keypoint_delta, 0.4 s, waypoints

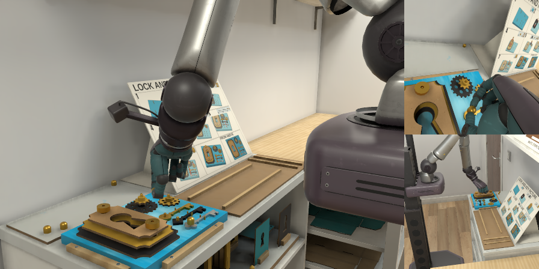R -87 274 691, -14 99 -2, -17 0 98, 3, tips 18 33 106, 19 58 108, 7 44 65, -10 42 58, -22 41 52. Base. Camera 346, 0 22 98, 100 0 0

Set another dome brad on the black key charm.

R548536501500500505503500497t499502499i501496498m500500501r500500502l501500501 B500500500
